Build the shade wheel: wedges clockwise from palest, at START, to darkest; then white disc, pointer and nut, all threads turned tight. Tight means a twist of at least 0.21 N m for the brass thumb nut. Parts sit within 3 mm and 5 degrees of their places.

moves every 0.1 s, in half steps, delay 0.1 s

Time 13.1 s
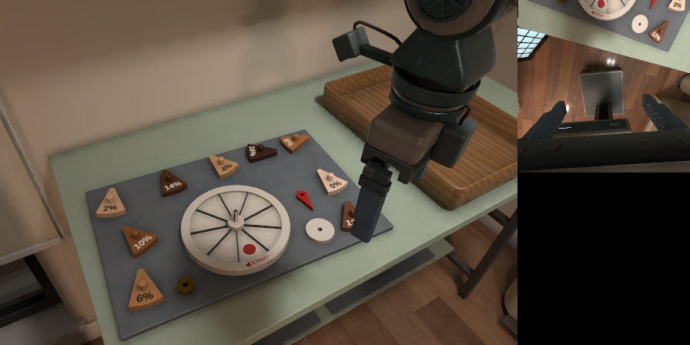C543 R539579327500600500565500576110e595488266

hold
B505500495
B517500481
B533499463
R496502507 B546498448
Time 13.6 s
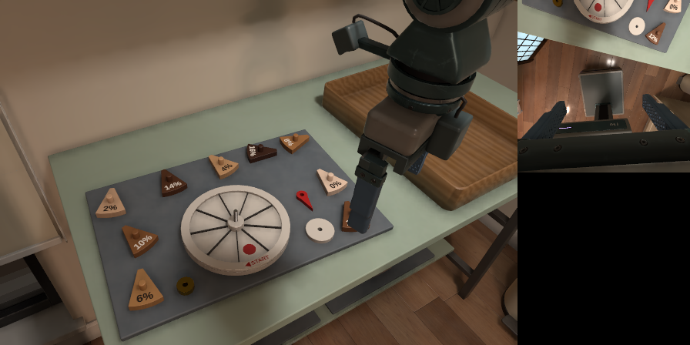C543 R538579334500600500569500572110e590488272

B552497443
B549497446
R503500499 B541498456
B527499473
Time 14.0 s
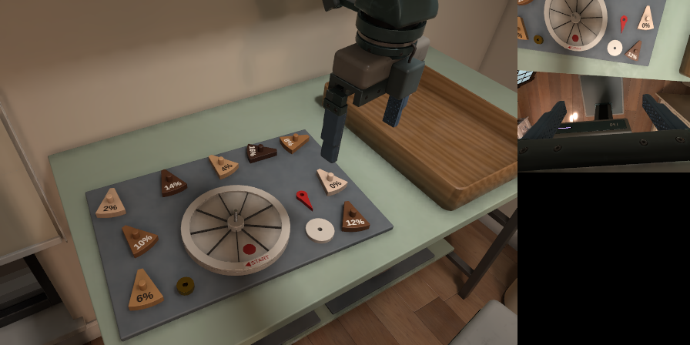C543 R537579360500600500580500560110e578488289

B511500490
R502498494
hold
hold
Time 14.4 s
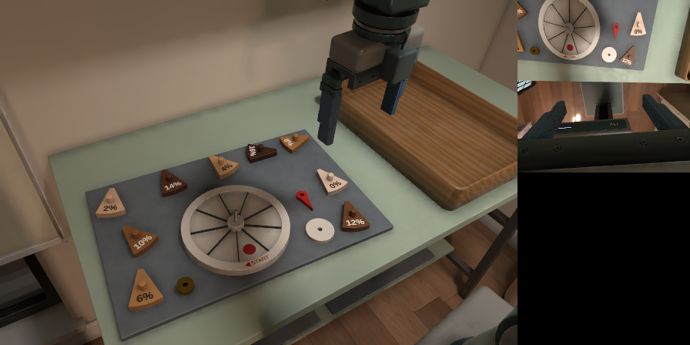C543 R537579362500600500581500559110e577488291

hold
hold
R501502502500500500460
R504512518500500500460
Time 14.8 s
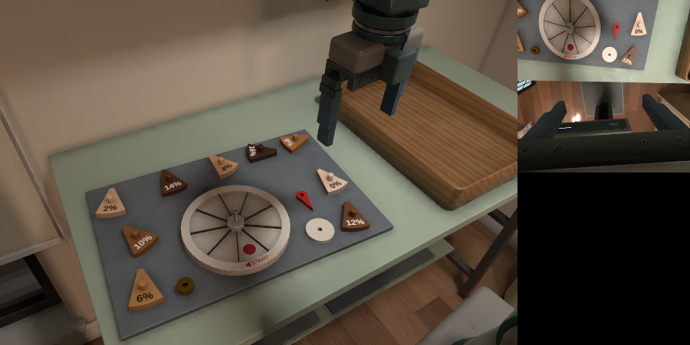C543 R537579362500600500581500559100e577488291

R505528536500500500460
R507552553500500500464
R508572564
R510584565
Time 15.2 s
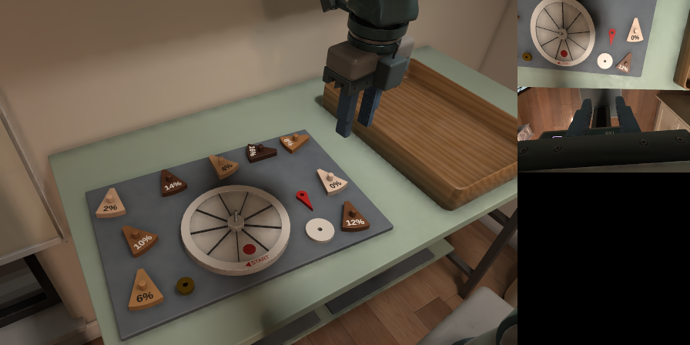C543 R538589373500600500581500559034e570489302

R510586563
R511586561
R509588560
R509588560
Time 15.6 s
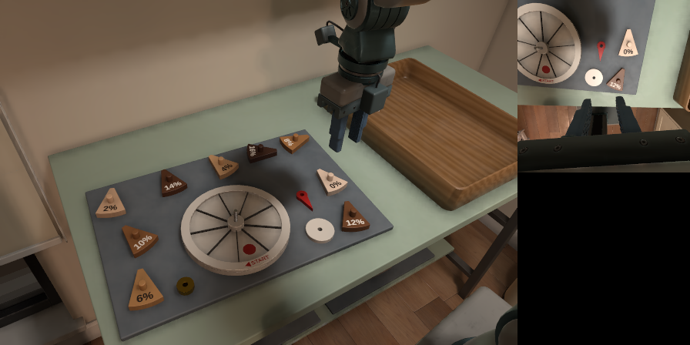C543 R540608386500600499581500559034e561495321

R509588560
R509588560
R507588560
R507588560
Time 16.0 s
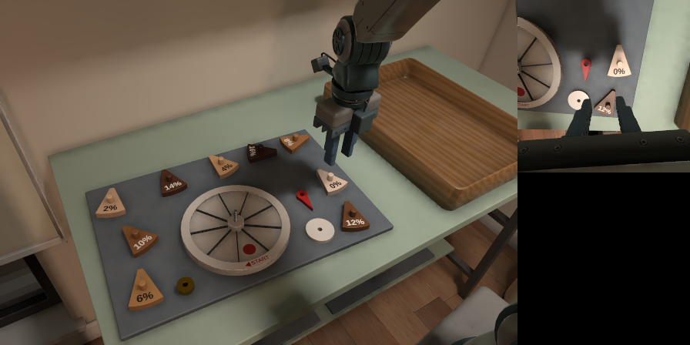C543 R542628399500600499581500559034e555505340

R508584556
R507566545
R504542530
R502518515
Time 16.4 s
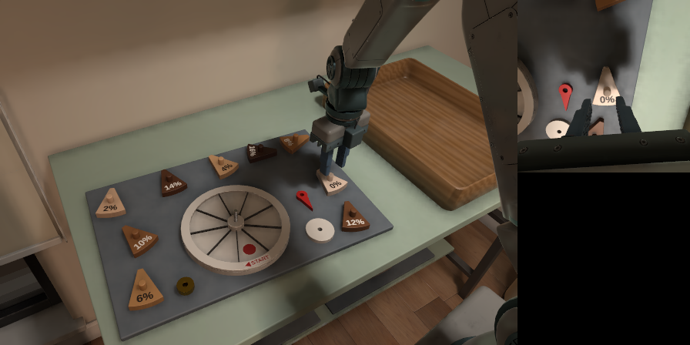C543 R543642409500600499581500559034e553516353

R501506504
hold
hold
R500516500
R500532500
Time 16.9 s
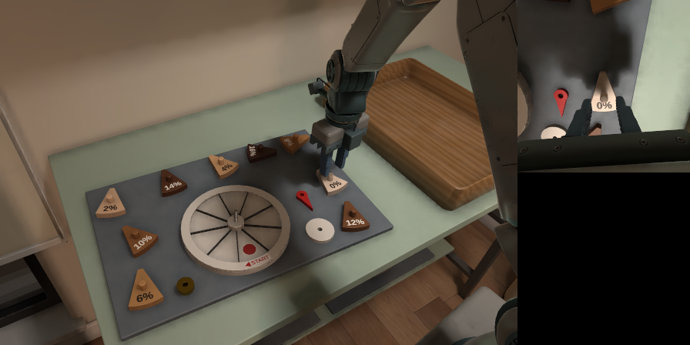C543 R544643409500600500581500559034e553517354

R499532502
R499522502
hold
hold
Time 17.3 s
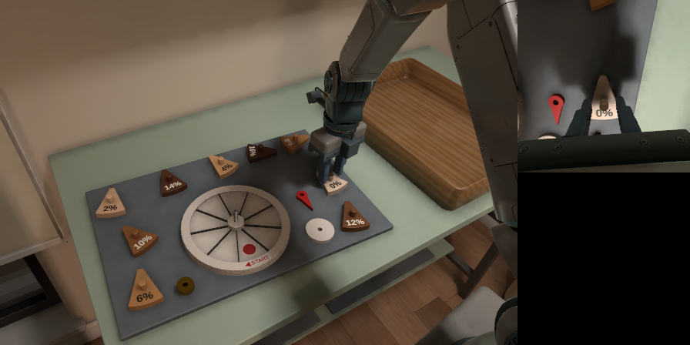C543 R543649410500600500581500559034e552520357

hold
R501500498500500500466
hold
R500500500
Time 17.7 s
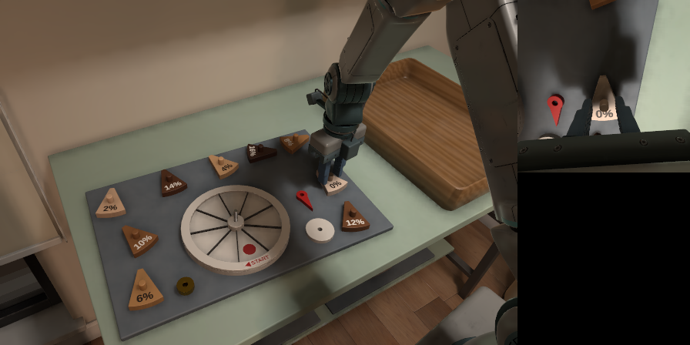C543 R544649409500600500581500559012e552520357

hold
hold
hold
R500478500
R497460497
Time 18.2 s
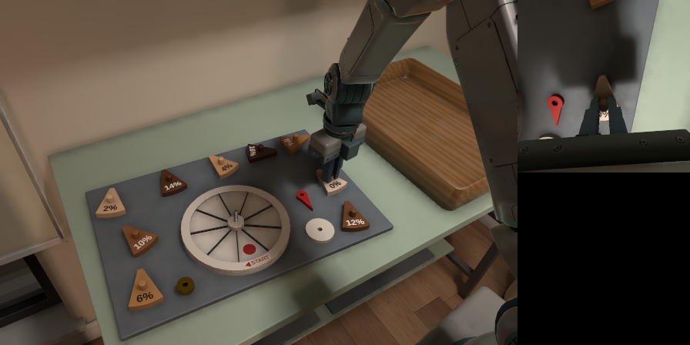C543 R543648410500600500581500559012e552519356

R477462475500502500500
R454476453500504500500
R434484435500504500500
R427488425500506500500
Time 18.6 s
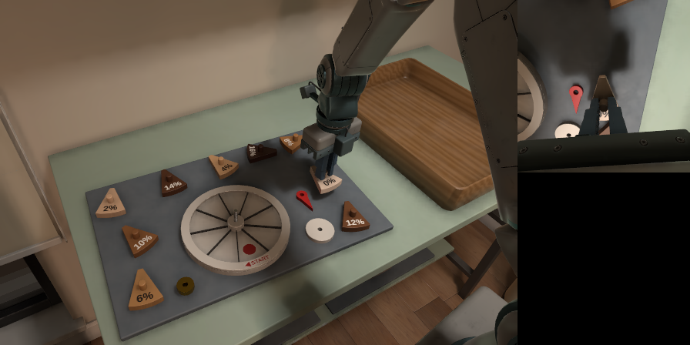C543 R535641401500600500582500557012e548513348

R425488422500508500500
R425490422500506500500
R425492422498506499500
R425494424498508499500
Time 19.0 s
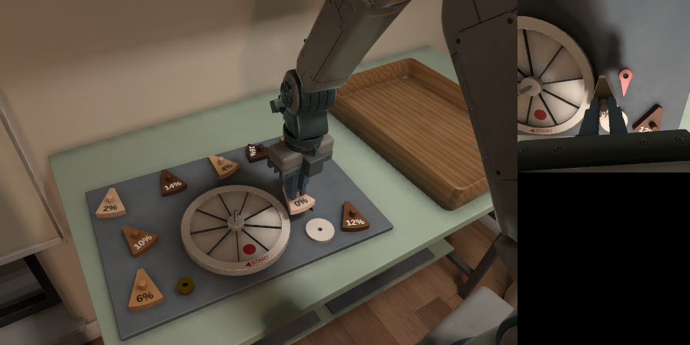C543 R519639384500600500585500553012e540509337

R423498424500508500500
R425500424500506500500
R436504436499504502500
R453508450499504502500
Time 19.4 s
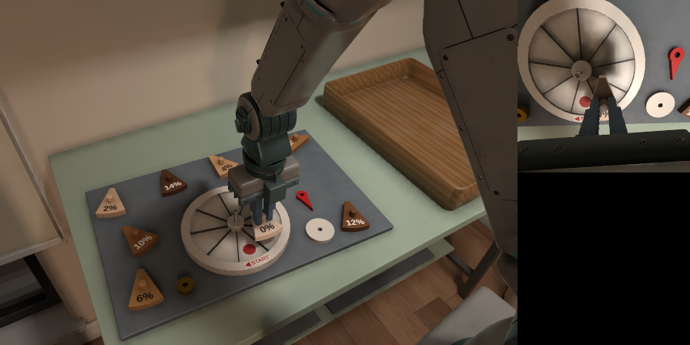C543 R503639368500600500587500549012e532508327

R476512473
R492512492
R500508500
hold
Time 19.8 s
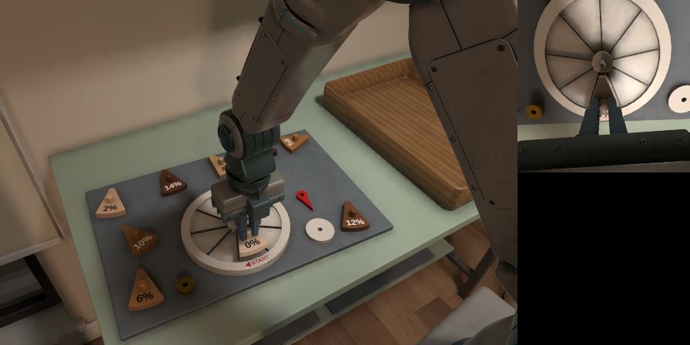C543 R500642365500600500588500548012e529509327

R500500500
hold
R500500500
R500504500
R501506498501502498500
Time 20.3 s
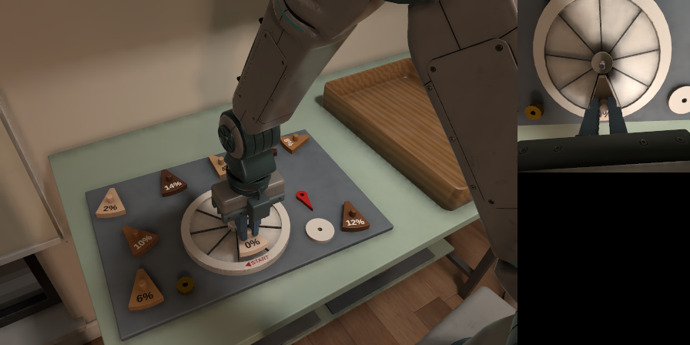C543 R500642364500600500588500548012e529509327

R500508500
R500510500
R500512500
R500510500
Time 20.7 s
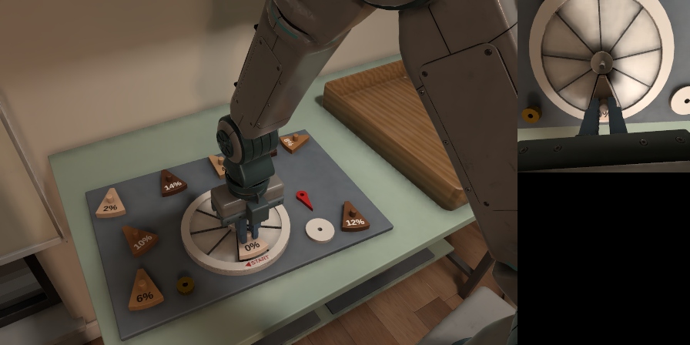C543 R500644364500600500588499547012e527511327

R500510500
R500510500500500500512
hold
hold
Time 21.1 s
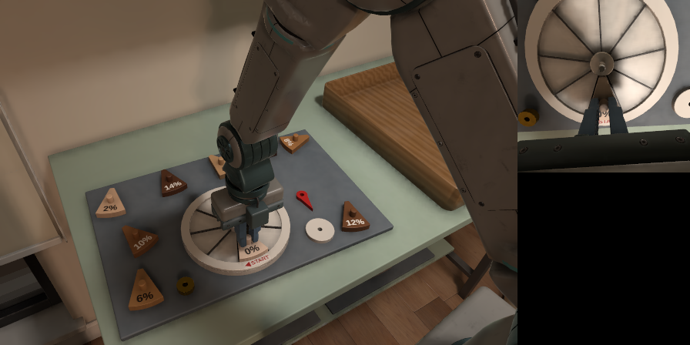C543 R500646364501600500588499547024e527512328

hold
hold
hold
R500476500
R495454503500500500510
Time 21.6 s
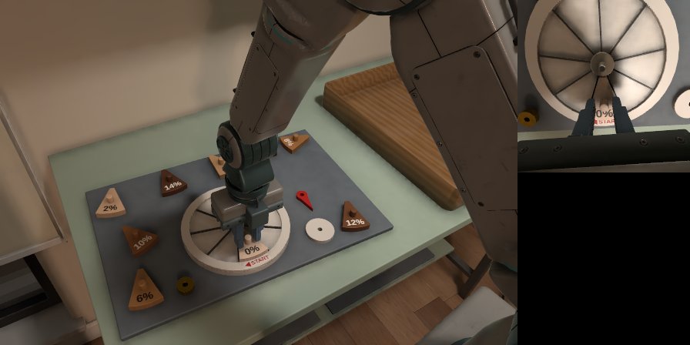C543 R500644365500600500588499547024e527511327

R468460512500494500500
R438480525500488500500
R410494534498482499500
R399498538500480500500
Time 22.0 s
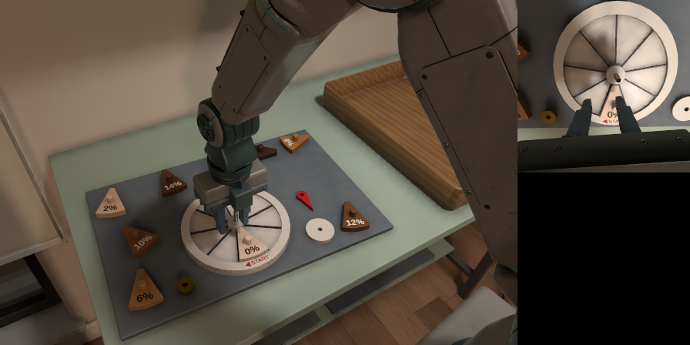C543 R488639369500600500584500554034e525512327

R397502539500478500500
R396504541500478500500
R396504543499480502500
R396506541499480502500
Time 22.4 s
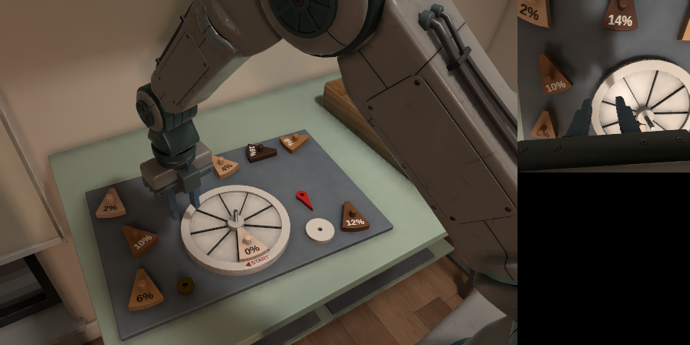C543 R465639378501600500575500567034e515524332

R396508541502480501500
R395510539502478501500
R395510539501478502500
R399512540499480502500
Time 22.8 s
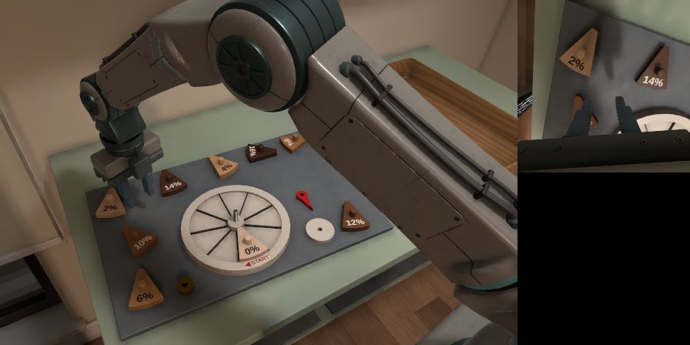C543 R443641386501600500563500578034e504543338

R422512531500486500500
R449510520502490501500
R475504510
hold
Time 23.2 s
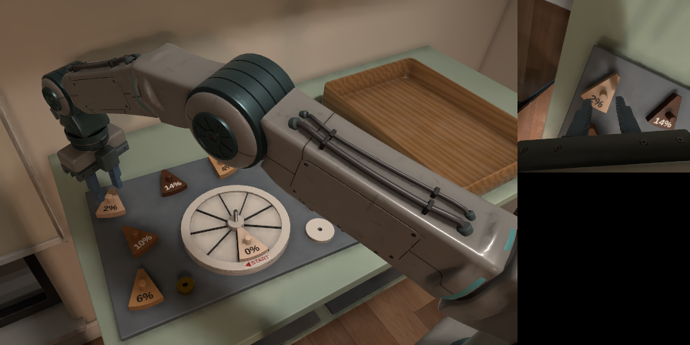C543 R431643390501600500557499582034e499560341

R499500502499500502500
hold
R500502500
R500516500
